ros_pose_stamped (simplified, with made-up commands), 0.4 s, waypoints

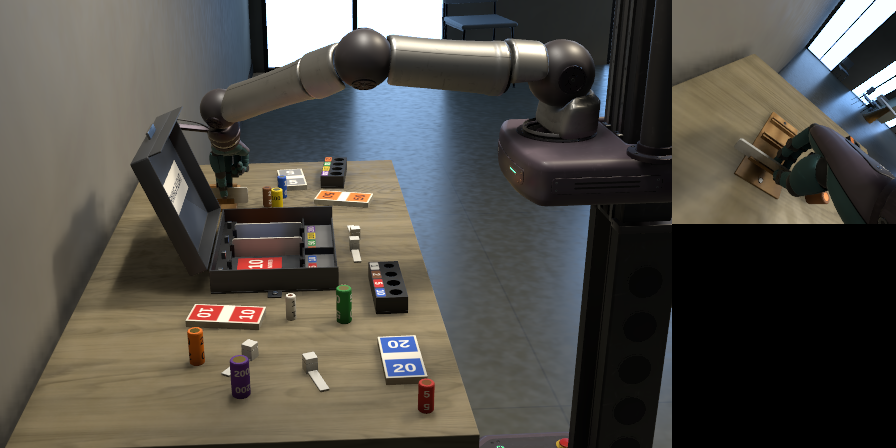R 682 -276 37, -1 0 -100, -2 -100 0, 3, tips 15 38 125, 24 55 126, 6 56 125, -10 40 66, -22 39 59. Base. Camera 529 1523 671, -4 -93 -37, -100 5 -1
pose: {position: {x: 0.6820, y: -0.2759, z: 0.0373}, orientation: {x: 1.000, y: -0.008, z: -0.004, w: 0.000}}
gripper: {position: 0.0027}
thumb: {thumb_x: 0.0152, thumb_y: 0.0380, thumb_z: 0.1248}
index: {index_x: 0.0241, index_y: 0.0552, index_z: 0.1261}
middle: {middle_x: 0.0060, middle_y: 0.0561, middle_z: 0.1253}
ring: {ring_x: -0.0097, ring_y: 0.0400, ring_z: 0.0661}
little: {little_x: -0.0217, little_y: 0.0392, little_z: 0.0592}
base: {forward: 0.0000, left: 0.0000, turn_left: 0.000}

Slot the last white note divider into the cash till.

pose: {position: {x: 0.6820, y: -0.2754, z: 0.0356}, orientation: {x: 1.000, y: -0.001, z: -0.001, w: 0.003}}
gripper: {position: 0.0000}
thumb: {thumb_x: 0.0182, thumb_y: 0.0661, thumb_z: 0.1117}
index: {index_x: 0.0205, index_y: 0.0396, index_z: 0.1200}
middle: {middle_x: 0.0056, middle_y: 0.0431, middle_z: 0.1192}
ring: {ring_x: -0.0097, ring_y: 0.0400, ring_z: 0.0641}
little: {little_x: -0.0207, little_y: 0.0392, little_z: 0.0572}
base: {forward: -0.0004, left: 0.0005, turn_left: 0.000}
